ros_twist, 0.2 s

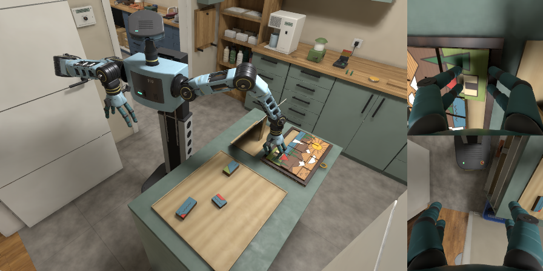R 347 29 1169, 0 0 -100, 0 100 0, 112, tips 19 -66 131, 19 66 131, -19 66 131, -19 -66 131. L -54 688 901, 4 17 -98, -24 -95 -18, 45, tips 19 30 131, 19 -31 131, -19 -31 131, -19 30 131. Base. Camera 902 726 1787, -67 -33 -66, -46 89 2

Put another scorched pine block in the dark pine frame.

right_twist: {linear: {x: 0.000, y: 0.000, z: 0.000}, angular: {x: 0.00, y: 0.00, z: 0.00}}
right_gripper: {position: 0.112}
right_thumb: {thumb_x: 0.000, thumb_y: 0.000, thumb_z: 0.000}
right_index: {index_x: 0.000, index_y: 0.000, index_z: 0.000}
right_middle: {middle_x: 0.000, middle_y: 0.000, middle_z: 0.000}
right_ring: {ring_x: 0.000, ring_y: 0.000, ring_z: 0.000}
left_twist: {linear: {x: 0.052, y: -0.025, z: 0.079}, angular: {x: 0.00, y: 0.00, z: 0.00}}
left_gripper: {position: 0.048}
left_thumb: {thumb_x: 0.000, thumb_y: 0.008, thumb_z: 0.000}
left_index: {index_x: 0.000, index_y: 0.000, index_z: 0.000}
left_middle: {middle_x: 0.000, middle_y: 0.000, middle_z: 0.000}
left_ring: {ring_x: 0.000, ring_y: 0.000, ring_z: 0.000}
cmd_vel: {linear: {x: 0.000, y: 0.000}, angular: {z: 0.00}}
